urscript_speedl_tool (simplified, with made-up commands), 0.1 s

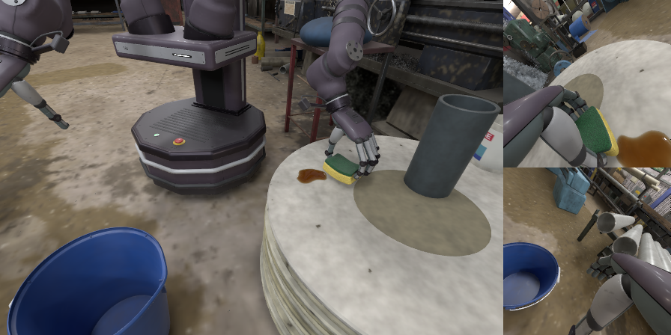R -448 245 449, 0 100 0, -47 0 -88, 114, tips 15 -24 137, 21 109 141, 4 109 141, -13 110 136, -28 111 118. L 245 390 551, 4 100 -4, -59 6 81, 74, tips 16 3 140, 21 -86 141, 4 -86 140, -13 -82 136, -28 -83 120. Camera 747, 0 58 81, 100 0 0

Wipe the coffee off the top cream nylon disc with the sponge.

right: speedl(in_tool([0.000, 0.000, 0.000, 0.00, 0.00, 0.00]), a=5)
right: rq_move(0)
right: set_thumb([0.000, 0.000, 0.000])
right: set_index([0.000, 0.000, 0.000])
right: set_middle([0.000, 0.000, 0.000])
right: set_ring([0.000, 0.000, 0.000])
right: set_little([0.000, 0.000, 0.000])
left: speedl(in_tool([0.000, 0.000, 0.000, 0.00, 0.00, 0.00]), a=5)
left: rq_move(123)
left: set_thumb([0.000, 0.000, 0.000])
left: set_index([0.000, 0.000, 0.000])
left: set_middle([0.000, 0.000, 0.000])
left: set_ring([0.000, 0.000, 0.000])
left: set_little([0.000, 0.000, 0.000])
